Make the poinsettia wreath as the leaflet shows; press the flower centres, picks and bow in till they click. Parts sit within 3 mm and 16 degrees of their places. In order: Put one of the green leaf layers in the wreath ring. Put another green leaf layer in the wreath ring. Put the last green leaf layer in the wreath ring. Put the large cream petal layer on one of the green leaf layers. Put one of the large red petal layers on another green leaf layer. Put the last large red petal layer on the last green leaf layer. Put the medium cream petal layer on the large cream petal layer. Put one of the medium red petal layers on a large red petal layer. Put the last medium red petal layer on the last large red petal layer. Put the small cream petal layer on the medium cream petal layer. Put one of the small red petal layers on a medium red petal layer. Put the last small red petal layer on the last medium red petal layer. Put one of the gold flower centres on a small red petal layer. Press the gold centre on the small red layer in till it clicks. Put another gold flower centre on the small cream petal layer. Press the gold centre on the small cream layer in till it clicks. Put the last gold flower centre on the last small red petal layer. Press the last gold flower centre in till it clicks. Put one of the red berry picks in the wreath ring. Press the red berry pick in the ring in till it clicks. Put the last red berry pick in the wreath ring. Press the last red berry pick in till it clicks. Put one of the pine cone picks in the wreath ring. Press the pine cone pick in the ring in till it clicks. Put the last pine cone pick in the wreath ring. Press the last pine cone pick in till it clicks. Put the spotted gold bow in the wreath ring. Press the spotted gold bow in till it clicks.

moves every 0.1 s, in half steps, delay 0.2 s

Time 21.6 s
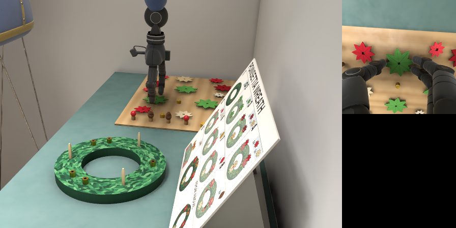C524 R484609551500600500515500599064t500456676i515543678m485543678e468453469

R500504503
R498504501
R498498501
hold
hold
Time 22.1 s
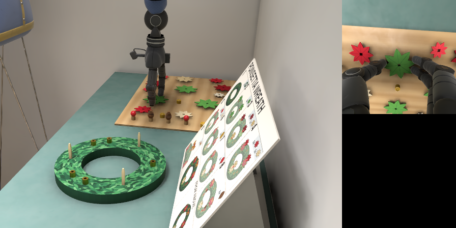C524 R484611551500600500515500599064t500456676i515543678m485543678e469455469

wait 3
R497496502t500502500i500498500m500498500
R495494503t500511500i500489500m500489500
R495494503t500512500i500488500m500488500
Rt500512500i500488500m500488500
Rt500501500i500498500m500499500
Rt500504499i500498500m500496500
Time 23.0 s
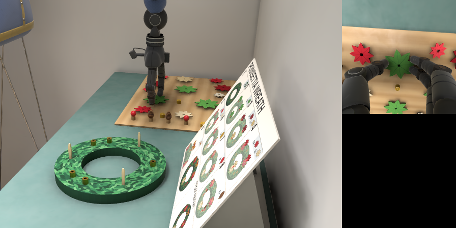C524 R484610551500600500515500599050t500463677i515535678m485537678e469455469

R498500501t500506498i500497499m500495499
R498496501t500507499i500496499m500494499
R498490501t500505499m500495499
R498476501m500495499
R496460498t500504499i500498500
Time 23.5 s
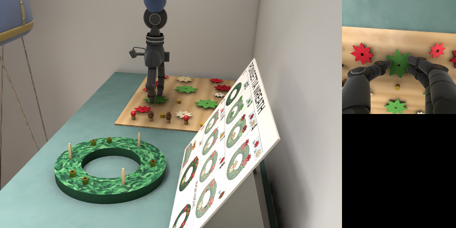C524 R484610551500600500515500599039t500469676i515529677m485533678e468454469

R490444490t500505499m500494499
R486434476498502501500e478452469
R479438456498504501500e471450455
R473446438500504500500e463458433
R465458422500504500500e459470417
